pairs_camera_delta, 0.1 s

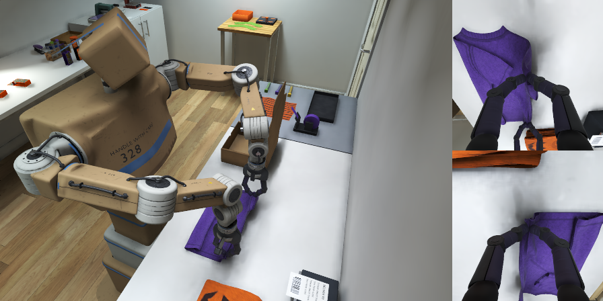R 2 345 999, -1 77 64, -92 -26 30, 0, tips 0 -6 147, 0 10 146. L 105 164 1127, 0 77 64, 92 26 -31, 0, tips 0 7 146, 0 -9 147. Base. Camera 947, 0 -76 -64

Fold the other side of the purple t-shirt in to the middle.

R: position x=-3 y=-1 z=+1 rotation rx=+0.0 ry=+0.0 rz=+0.1 thumb thumb_x=+0 thumb_y=+26 thumb_z=-15 index index_x=+0 index_y=-35 index_z=-20 | L: position x=-13 y=-5 z=+2 rotation rx=+0.0 ry=-0.1 rz=+0.1 thumb thumb_x=+0 thumb_y=-24 thumb_z=-14 index index_x=+0 index_y=+35 index_z=-21 | base forward=+0 left=+0 turn_left=+0.0
